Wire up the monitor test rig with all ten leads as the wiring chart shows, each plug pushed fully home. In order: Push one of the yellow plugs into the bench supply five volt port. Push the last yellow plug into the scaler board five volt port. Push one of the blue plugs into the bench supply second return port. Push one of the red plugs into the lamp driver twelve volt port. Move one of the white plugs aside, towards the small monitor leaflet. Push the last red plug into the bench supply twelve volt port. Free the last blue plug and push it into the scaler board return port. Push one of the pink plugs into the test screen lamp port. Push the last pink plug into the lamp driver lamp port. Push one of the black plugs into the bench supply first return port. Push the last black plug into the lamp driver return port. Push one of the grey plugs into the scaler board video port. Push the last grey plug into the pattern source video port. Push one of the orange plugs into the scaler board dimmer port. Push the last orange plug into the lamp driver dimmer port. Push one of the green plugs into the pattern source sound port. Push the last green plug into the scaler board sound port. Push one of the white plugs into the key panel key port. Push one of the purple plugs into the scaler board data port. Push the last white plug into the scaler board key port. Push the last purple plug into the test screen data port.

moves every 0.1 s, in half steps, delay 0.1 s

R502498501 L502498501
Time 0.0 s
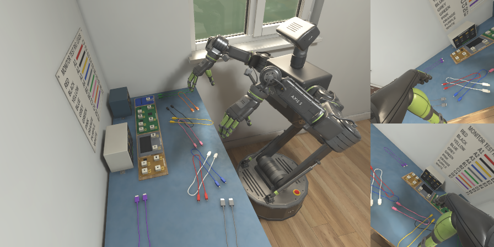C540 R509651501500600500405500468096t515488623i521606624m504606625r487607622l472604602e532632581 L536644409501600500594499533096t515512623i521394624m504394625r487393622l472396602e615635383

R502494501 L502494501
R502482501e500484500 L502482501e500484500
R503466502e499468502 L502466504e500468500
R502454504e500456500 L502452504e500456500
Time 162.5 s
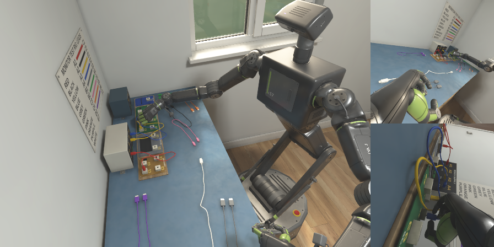C540 R409713516410543506487486402008t518531606i518564607m507544574r490540566l478539559e528683540 L555691339514550585599500484016t517475606i517432608m506456574r490460566l478461560e627655340

Ri500502501
hold
R502498497498500499500
R502498497495500497500
R502498497491500496500
R502496497486498492500i500501501
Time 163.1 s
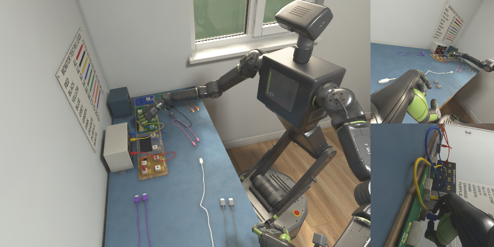C540 R409713516411545504487484402008t518531606i518564608m507544574r490540566l479539559e528682540 L555691339514550585599500484016t517475606i517432608m506456574r490460566l478461560e627655340

R502494497483498493500
R500492500485500494500
R502494501489500495500i499500500
hold
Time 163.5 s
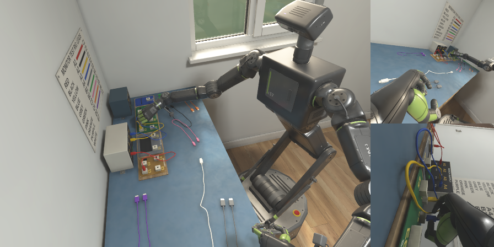C540 R410713515413550498487474404009t518531606i518564608m507544574r490540566l479539559e527682539 L555692339514550586599500484016t517475606i517432608m506456574r490460566l478461560e627655340

R502496501498500499500
Ri500499500
hold
R500496503i500499499
R497496505
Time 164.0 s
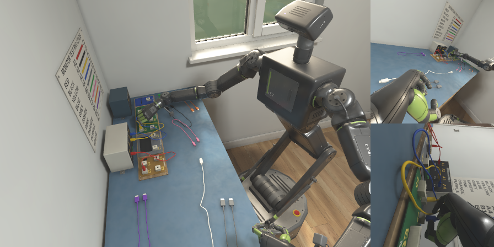C540 R410712515414551497487473405008t518530606i518564608m507544574r490540566l479539559e526681539 L555692339514550586599500484016t517475606i517432608m506456574r490460566l478461560e627655340

R495496507503500500500
R498496503
hold
Rm499500501
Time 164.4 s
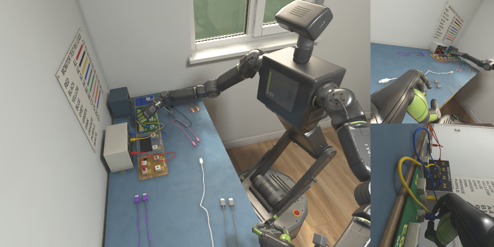C540 R409712516414551498487474404008t518530606i518563608m507544574r490540566l479539559e525680539 L555692339514550586599500484016t517475606i517432608m506456574r490460566l478461560e627655340

Ri500499500
hold
hold
Rt500505500i501495500
hold
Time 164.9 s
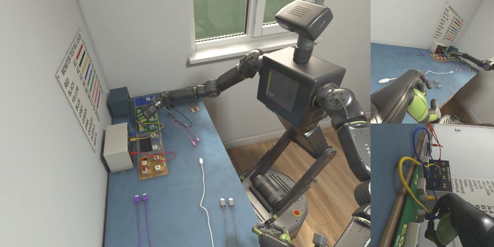C540 R409712516414551498487474404008t518531606i518563608m506543574r490540566l479539559e526680539 L555692339514550586599500484016t517475606i517432608m506456574r490460566l478461560e627655340

Ri501495500
Rt500497500i500495500
Ri500499499
Rt501506496i501492495m500500499r500500499l500500499
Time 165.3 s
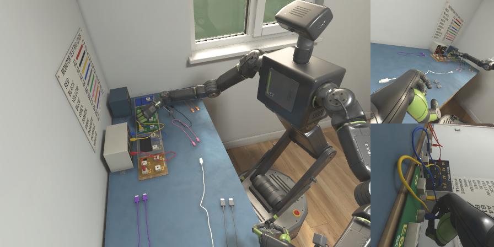C540 R409712516414551498487474404003t518534607i519559609m506543574r490540566l479539559e526680539 L555692339514550586599500484016t517475606i517432608m506456574r490460566l478461560e627655340

Rt502516491i503485490m501500497r500500497l500500497
Rt502521488i504481487
Rt503523486i505479485m500500497r500500497l501500497
Rm500500497r500500497
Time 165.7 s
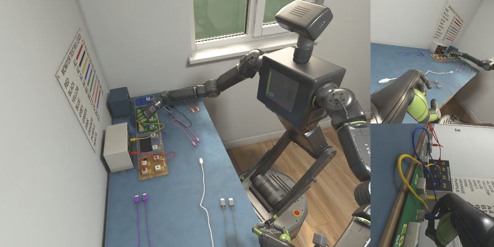C540 R409712516414551498487474404002t518534606i519557607m507544572r490540564l479539557e525680539 L555692339514550586599500484016t517475606i517432608m506456574r490460566l478461560e627655340

Rm500500497l501501498
Rt503523485i505478484m500500497r500500497l500500498
R500498500500500500500m500500497l500500498
R501498498m500500497r500501497l500500498
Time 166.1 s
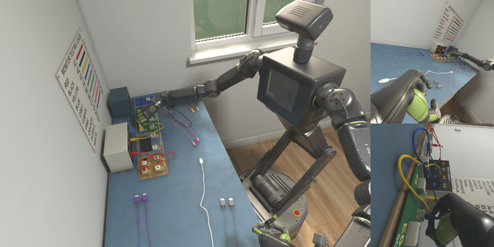C540 R409712516414551498487474404001t518535606i518557608m507544568r490540561l479540554e526680539 L555692339514550586599500484016t517475606i517432608m506456574r490460566l478461560e627655340

R501498496
R502500494t503524484m500500497r500501498l500501498
R502502494
R501504496
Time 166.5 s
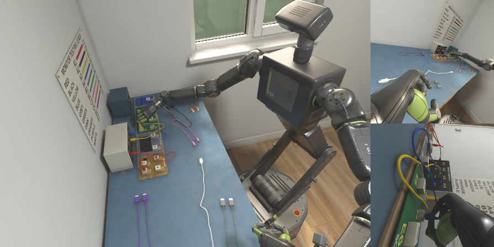C540 R409712516414551499487475404001t518534607i519557608m507544564r490541557l479541552e526680539 L555691339514550585599500484016t517475606i517432608m506456574r490460566l478461560e627655340

Ri505478483m500501499r500501499l500501499
hold
hold
R502506494499500502500r499502499
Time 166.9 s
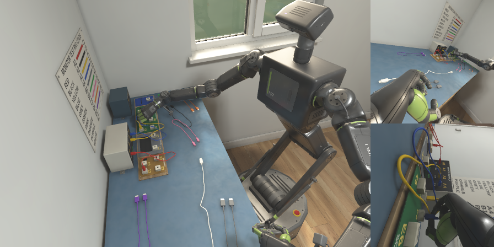C540 R409712516414551499487475404001t518534607i518557608m507545563r490542556l478542551e525680539 L555691339514550586599500484016t517475606i517432608m506456574r490460566l478461560e627655340

R503510492498500503500
R503512492496500502500
R503514492
R502514494496500499500
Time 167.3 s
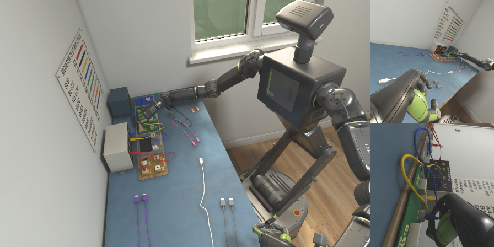C540 R409712516413549498487474404001t517535606i518557609m507545563r490543556l478542550e526681538 L555691339514550585599500484016t517475606i517432608m506456574r490460566l478461560e626655340

R502514494
R502514494497500500500
R502516494
hold
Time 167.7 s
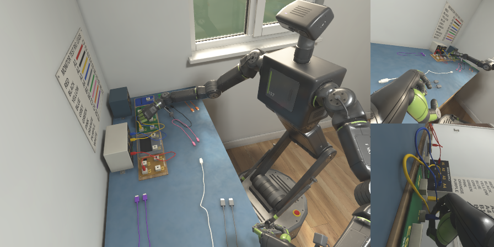C540 R409713516413549498487472405001t515535606i518558609m507545563r490543556l478542550e526681537 L555691339514550586599500484016t517475606i517432608m506456574r490460566l478461560e626655340

R500514493
hold
hold
R500514493499500502500
R502516494498500503500
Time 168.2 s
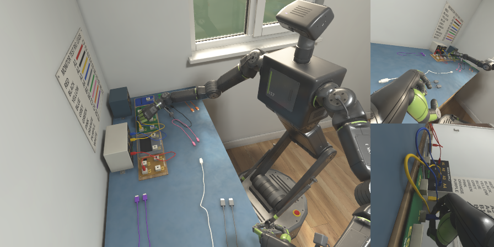C540 R409713516413549498487472405001t515535606i518558609m507545563r490543556l478542550e526681537 L555691339514550586599500484016t517475606i517432608m506456574r490460566l478461560e626655340

hold
hold
R500508493501498498500
R499500494504498498500
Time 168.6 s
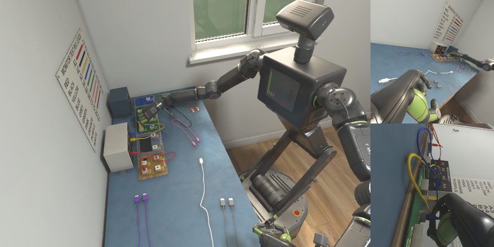C540 R409713516412547498487471405001t515535606i518558609m507545563r490543556l478542550e526681537 L555691339514550586599500484016t517475606i517432608m506456574r490460566l478461560e626655340

R499494494503500500500
R499488494502500501500
R499488494502500501500
hold
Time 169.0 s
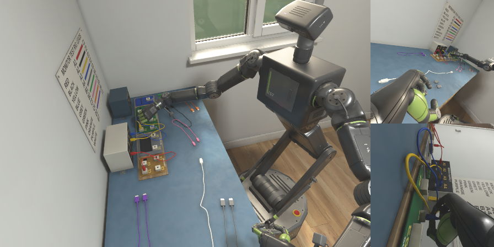C540 R409713516413548499487475404001t516535606i519557609m507545563r490543556l478542550e527681538 L555692339514550585599500484016t517475606i517432608m506456574r490460566l478461560e626655340

hold
hold
R499492494t504524484i505478483
Rt503518489i503484488m500500502r500499502l500499501
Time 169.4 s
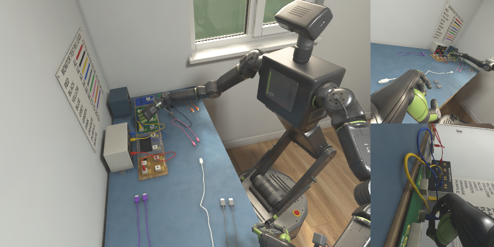C540 R409712516412548499487476404001t516535607i519557609m507545563r490543556l478542550e527681538 L555691339514550585599500484016t517475606i517432608m506456574r490460566l478461560e627655340

R499494494t502506496i501497495m500499507r500498506l501499503
Rt501496501i499506499m500498508r500499506l501497506
R501494496t501495500i498508499m500500506r500498507l501498507
R504492498t501495500i498508500m500500505r500499505
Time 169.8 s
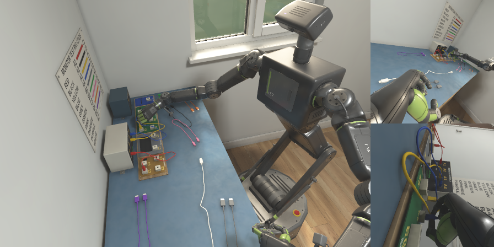C540 R409712515412548499488475404004t517533607i519560607m507543570r490542561l479539555e526681538 L555691339514550585599500484016t517475606i517432608m506456574r490460566l478461560e627655340

R510490500t501496500m500500502r500499503
R514486500t500499500i499504501m500500502r500500502l500500501
R524482500t500501500r500500501l500500501
R530478499i500501501
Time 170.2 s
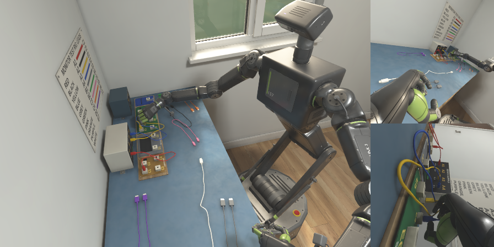C540 R411710515412548499488475404012t517528607i517566608m507543573r490540566l479539559e528683540 L555692339514550586599500484016t517475606i517432608m506456574r490460566l478461560e627655340

R523484499i500498500
Ri500497500
hold
hold
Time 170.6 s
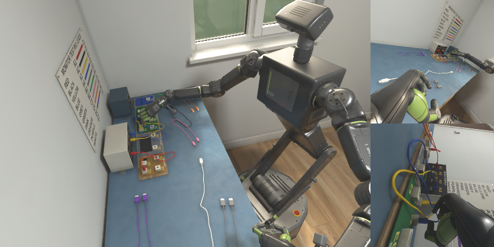C540 R415708514412548499488475404010t517530606i517565608m507543574r490540566l478539559e533684544 L555691339514550586599500484016t517475606i517432608m506456574r490460566l478461560e627655340

R524484505
R553466508498502499500e545498564
R581450513490504490500
R599444509477504477500
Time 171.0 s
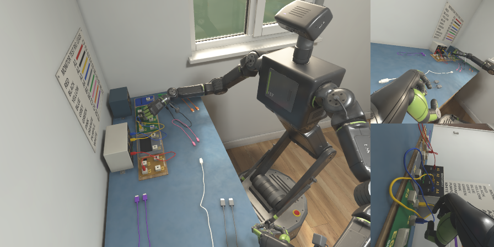C540 R422704515413549499486474404009t517530606i517564608m507543574r490540566l478539559e538684551 L555692339514550586599500484016t517475606i517432608m506456574r490460566l478461560e627655340

R603454500467508464500
R600470487459512454500
R592488477458514448500
R584500471459516444500
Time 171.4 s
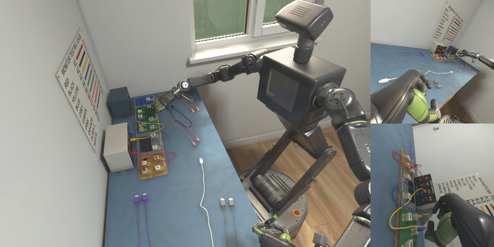C540 R444697513430570489471457415009t517530606i517564608m507543574r490540566l478539559e551675571 L555691339514550586599500484016t517475606i517432608m506456574r490460566l478461560e627655340

R575510470460520442500
R571514469463520442500
R569516468467522440500
R569518468468522438500
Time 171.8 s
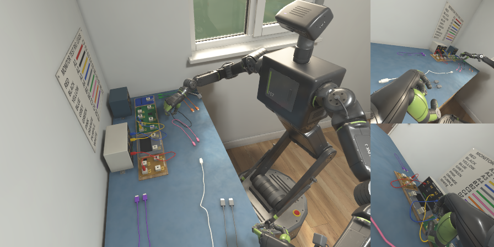C540 R462701505461588473441454434009t517530606i517564608m507543574r490540566l478539559e557673575 L555692339514550586599500484016t517475606i517432608m506456574r490460566l478461560e626655340

R570522467471524438500
R575528463475524438500
R581534459480522439500
R583540459483518441500
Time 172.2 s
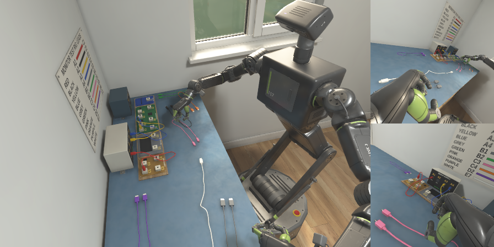C540 R478706497497591459415476454009t517530606i517564608m507543574r490540566l478539559e561678573 L555692339514550586599500484016t517475606i517432608m506456574r490460566l478461560e626655340

R574542464488514455500
R558540473492508473500
R535526485498504486500
R513508495
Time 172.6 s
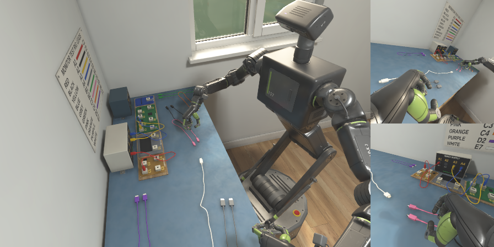C540 R494715489519585451407499463009t517530606i517564608m507543574r490540566l478539559e566683570 L555692339514550586599500484016t517475606i517432608m506456574r490460566l478461560e626655340

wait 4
R500498503
hold
hold
R500498503
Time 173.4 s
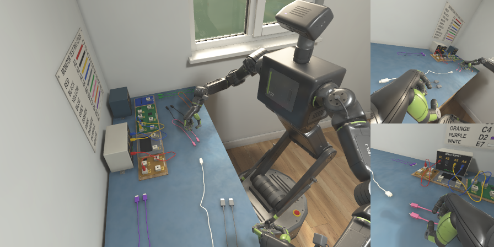C540 R494716489519585451407500463009t517530606i517564608m507543574r490540566l478539559e567683570 L555692339514550586599500484016t517475606i517432608m506456574r490460566l478461560e627655340

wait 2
R507504483
R513508465497502500500
R516510453499504502500
R516512450500504500500
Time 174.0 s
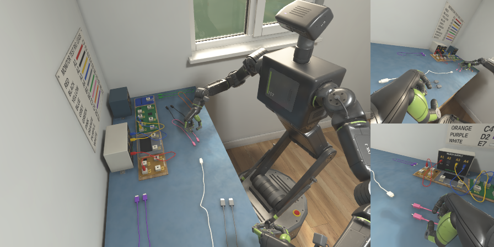C540 R495717485519585450407500463009t517530606i517564608m507543574r490540566l478539559e567685568 L555692339514550586599500484016t517475606i517432608m506456574r490460566l478461560e627655340

R515520459500504500500
R511528474
R505528489
R503520500
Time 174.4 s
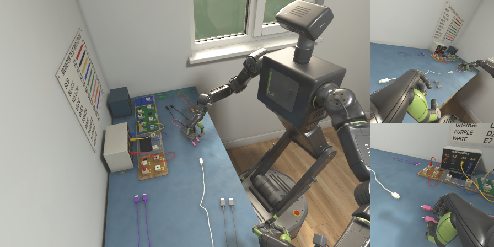C540 R498721477518585450406500466009t517530606i517564608m507543574r490540566l478539559e568691561 L555692339514550586599500484016t517475606i517432608m506456574r490460566l478461560e626655340

R500514503
R500508503
R502504501
hold
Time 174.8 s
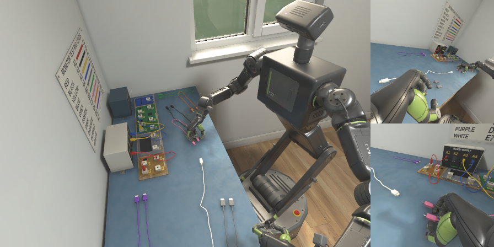C540 R498725476518585450406499466009t517530606i518564608m507543574r490540566l478539559e569692560 L555692339514550586599500484016t517475606i517432608m506456574r490460566l478461560e626655340

hold
Rt500504500i501495500
hold
R502500501i501495500
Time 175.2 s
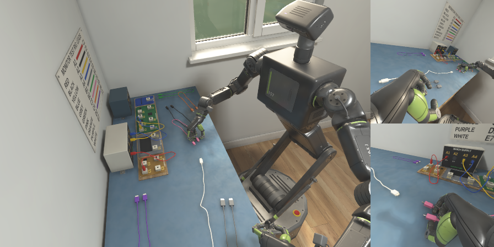C540 R498725476517585450406499466007t518531606i518562608m507543574r490540566l478539559e569692560 L555692339514550586599500484016t517475606i517432608m506456574r490460566l478461560e626655340

Rt500503500i500495500
Ri500494500
Rt500502500
Rt500500499i501496498
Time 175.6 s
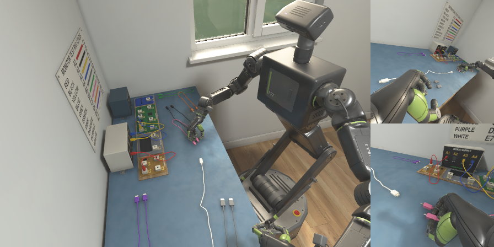C540 R498725476517585450406499466002t517534607i518558609m507543574r490540566l478539559e569692560 L555692339514550586599500484016t517475606i517432608m506456574r490460566l478461560e626655340

R503502502t501507496i502491495m500500498r500500498l500501498
Rt502513492i503486491m500500497r500500497l501500497
Rt502515492i503485491m500500497r500500497l501501497
Rm500500497r500500497l501501497
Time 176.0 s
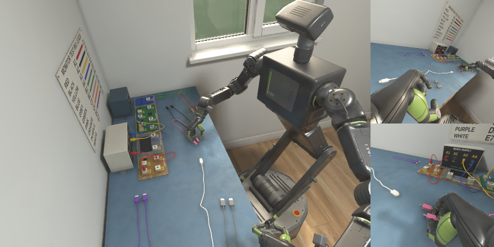C540 R498725476517585450406499466001t518535606i519557608m507543571r490540563l479539557e569692560 L555692339514550586599500484016t517475606i517432608m506456574r490460566l478461560e626655340

Rm500500497r500500497
Rm500500497r500500497l500500498
Rm500500497r500500497l500500498
hold
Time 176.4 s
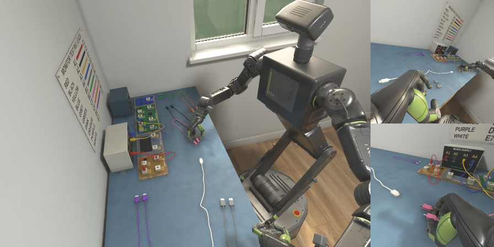C540 R498725476517585450406499466001t518535606i518557609m507544567r490540559l479540553e569692560 L555692339514550586599500484016t517475606i517432608m506456574r490460566l478461560e626655340

Rm500500497r500501497l500501498
hold
hold
Rm500501498r500501499l500501499
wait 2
R503474502500498503500r500501499
R499444502502494511500
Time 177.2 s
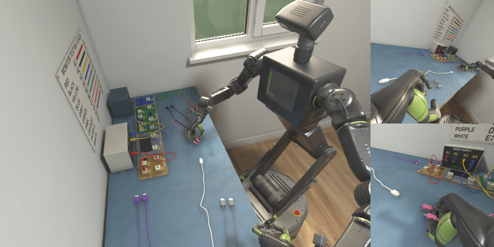C540 R498725476517585450406499466001t518535606i518557609m507545563r490542557l478542551e569692560 L555692339514550586599500484016t517475606i517432608m506456574r490460566l478461560e626655340

R478426497502484528500t501513493i503486491
R458426490505474545500t501509496i502490495m500501499
R446442486507468552500t501507497i502492496
R440462484511464554500t501508496i502490495
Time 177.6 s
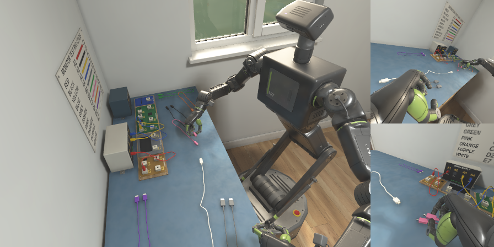C540 R493712475506588454412483455001t518535606i519557609m507545563r490543556l478542551e563688563 L555692339514550586599500484016t517475606i517432608m506456574r490460566l478461560e627655340

R440476484513464554500t501510495i502489493
R443482484516466553500t501511494i501488492m500500501
R444486485519466553500t501513493i501487491
R446486486520464551500t502514492i500486490
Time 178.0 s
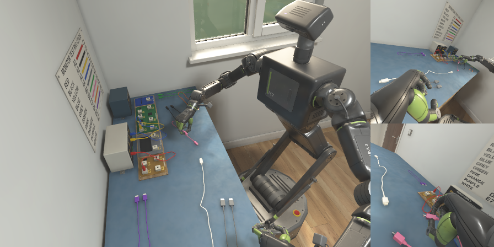C540 R479706472481591462439459432001t518535606i522557609m507546562r490543556l478542551e551682565 L555692339514550586599500484016t517475606i517432608m506456574r490460566l478461560e626655340

R447486485523466551500t502515491i497486490e447470492
R447488485526466550500t503515492e451476483
R446488483530466548500
R442488486532468548500
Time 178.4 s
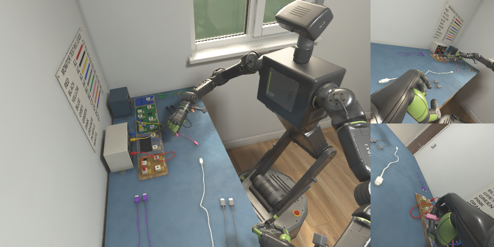C540 R465703468454584471480458411002t517535606i520557609m507546563r490543556l478542551e536674562 L555691339514550586599500484016t517475606i517432608m506456574r490460566l478461560e627655340

R438492483535470547500
R432496481538472547500
R426512480538474544500
R428530481535478537500
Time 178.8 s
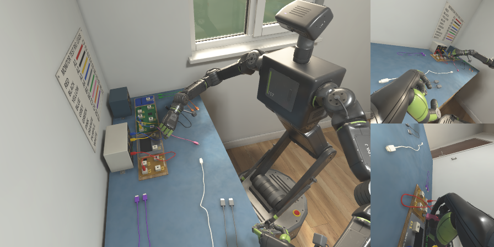C540 R451702465435573479508479403002t517535606i520557609m507546563r490543556l478542551e528671555 L555692339514550586599500484016t517475606i517432608m506456574r490460566l478461560e627655340

R443544487524486525500
R463544491511494513500
R484528498502498504500
R497510500t503513493i501487492
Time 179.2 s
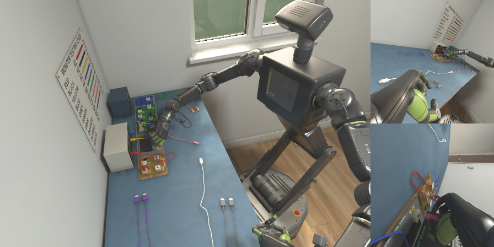C540 R438709462424563484521500402002t517535606i520557609m507546563r490543556l478542551e522673544 L555692339514550586599500484016t517475606i517432608m506456574r490460566l478461560e627655340

R502500504t503512494i501488493
Rt502507497i499492496m500500499r499501499
hold
hold
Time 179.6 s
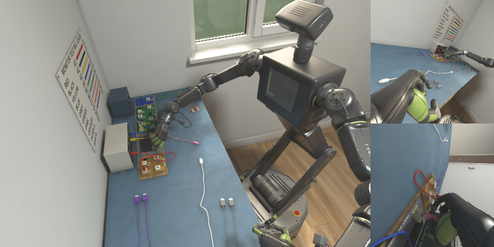C540 R437711462424563484521500402001t518535606i521557609m507546563r490543556l478542551e522673543 L555692339514550586599500484016t517475606i517432608m506456574r490460566l478461560e627655340

Rt501508496i501493496
hold
hold
R502498501499500509500
R500498503496500517500
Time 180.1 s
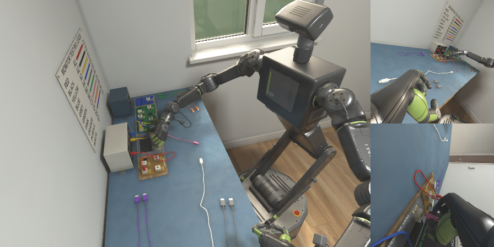C540 R437711462423562484521500402002t519534607i518557609m507546562r489543556l478542551e523674544 L555692339514550586599500484016t517475606i517432608m506456574r490460566l478461560e627655340

R499500504495500521500
R499498504494500523500
R500498503495500521500
R500500503496500517500
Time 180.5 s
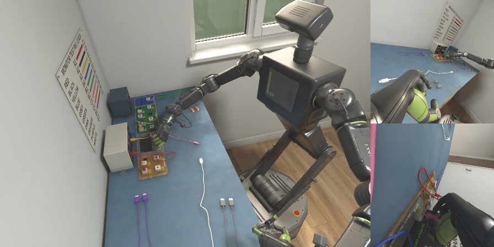C540 R437711462416551482521500402002t519534607i518557609m507546562r489543556l478542551e525676545 L555692339514550586599500484016t517475606i517432608m506456574r490460566l478461560e627655340

R499498502497500510500
hold
hold
hold
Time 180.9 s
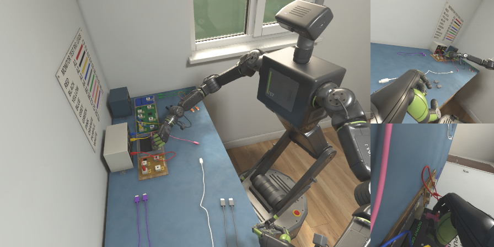C540 R436711462412544481521500402002t519534607i518557609m507546562r489543556l478542551e527677546 L555692339514550586599500484016t517475606i517432608m506456574r490460566l478461560e627655340

R503498502
hold
R503500502
R503502502
R502506501
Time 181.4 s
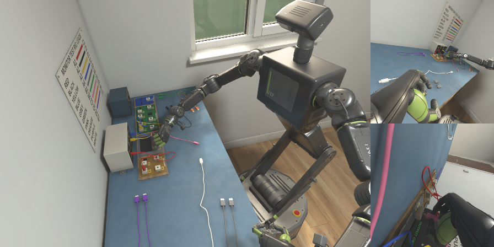C540 R437711462412544481521500402002t519534607i518557609m507546562r489543556l478542551e527677546 L555692339514550586599500484016t517475606i517432608m506456574r490460566l478461560e627655340

R502506501
Ri502492495m500500501
Rt501510495i502490494
Rt501511494i502489493
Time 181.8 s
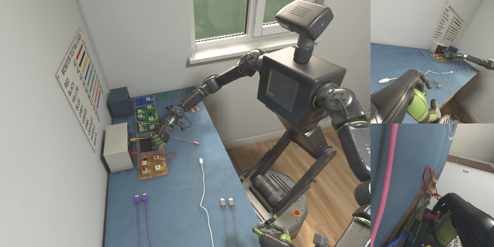C540 R437711462412543481521499402002t518534606i518557609m507546563r489543556l478542551e527677546 L555692339514550586599500484016t517475606i517432608m506456574r490460566l478461560e627655340

Rt501513493i502488493
Rt502515492i503486491
R500498503t502515491
R500494503i503485490
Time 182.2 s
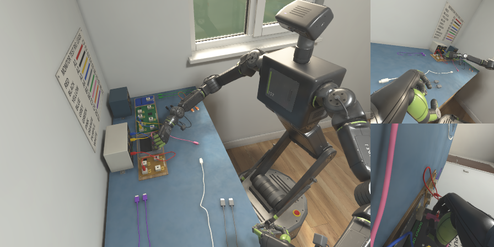C540 R437711462412543481521499402002t518534606i519557609m507546563r489543556l478542551e527677546 L555692339514550586599500484016t517475606i517432608m506456574r490460566l478461560e627655340

R500494503
Rt501511494i502489493
Rt500507497i500493496m500500499
hold
